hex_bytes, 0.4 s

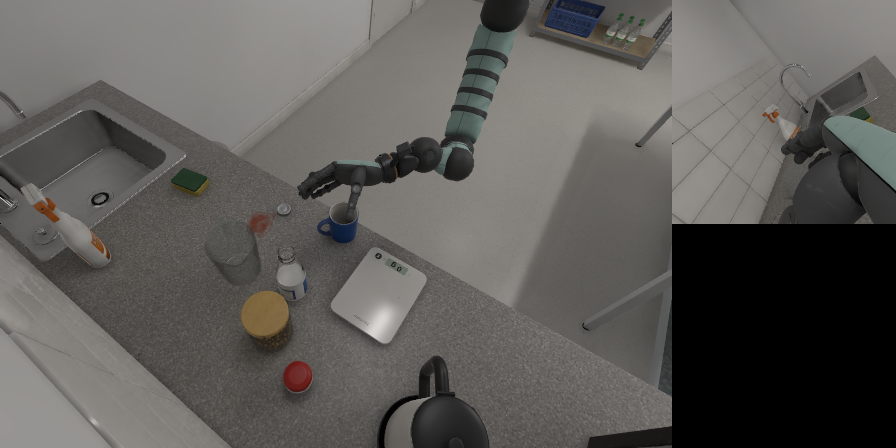R -15 571 456, -55 22 -80, -82 0 57, 96, tips 15 -12 123, 26 105 124, 5 106 125, -16 106 122, -40 102 103. Base. Camera 1758, 1 82 57, 100 -1 0

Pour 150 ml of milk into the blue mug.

6477FF864800800800000800800800800800800800800800800800800800800800800800800
